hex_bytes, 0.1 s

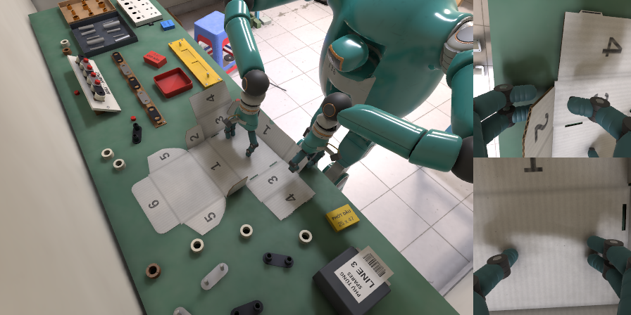R 6 731 571, -18 98 -11, -60 -2 80, 80, tips 0 -49 145, 12 48 147, -12 50 146. L 193 725 471, -24 96 -15, -77 -28 -57, 31, tips 0 24 129, 12 -24 131, -12 -23 130. Base. Camera 751, 0 82 57, 100 1 0

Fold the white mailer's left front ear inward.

8008008008008008005F1800800800800800800800800800800800800800800800C21800800800800800800800800800800800800
